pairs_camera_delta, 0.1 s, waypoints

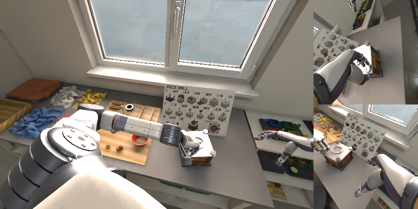R 469 192 568, -43 70 57, -17 -68 71, 96, tips 15 -12 123, 21 106 124, 4 106 125, -13 107 122, -28 104 102. L 152 237 653, 0 72 69, -92 26 -28, 29, tips 15 -25 124, 24 -69 126, 6 -69 125, -10 -40 66, -22 -39 60. Base. Camera 754, 0 -72 -69

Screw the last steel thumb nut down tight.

R: position x=+1 y=+0 z=+0 rotation rx=+0.1 ry=+0.3 rz=+0.1 thumb thumb_x=+0 thumb_y=+0 thumb_z=+0 index index_x=+0 index_y=+0 index_z=+0 ring ring_x=+0 ring_y=+0 ring_z=+0 little little_x=+0 little_y=+0 little_z=+0 | L: position x=+1 y=+0 z=+1 rotation rx=+0.1 ry=-30.0 rz=-28.9 grip=-1 thumb thumb_x=+0 thumb_y=-1 thumb_z=+0 index index_x=+0 index_y=+0 index_z=+0 middle middle_x=+0 middle_y=+1 middle_z=+0 ring ring_x=+0 ring_y=+0 ring_z=+0 little little_x=+0 little_y=-1 little_z=-1 | base forward=+0 left=+0 turn_left=+0.0
